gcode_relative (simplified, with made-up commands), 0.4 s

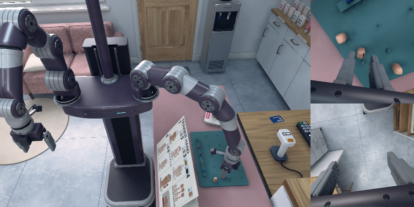R 343 -230 409, 0 0 -100, 0 100 0, 94. L 310 580 66, -1 -1 -100, -78 62 0, 30. Base. Camera 834 220 1105, -71 1 -70, 4 100 -3

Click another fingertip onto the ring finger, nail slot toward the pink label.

T1 G91 G1 X-0.3 Y0.1 Z0.1
T2 G91 G1 X2.4 Y-0.5 Z-4.6 A0.0 B0.0 C0.2 S29.6
